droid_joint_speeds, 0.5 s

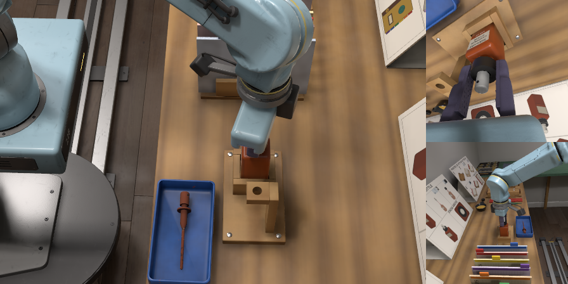R joints 34 25 15 96 -27 71 -20, 522 -197 119, 0 0 -100, 27 96 0, 29. Torso joints 393. Camera 478 -727 866, -2 56 -83, 100 3 0

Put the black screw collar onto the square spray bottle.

[-0.26, 0.04, -0.40, -0.09, 0.18, 0.03, 1.82, 0.99, -0.001]
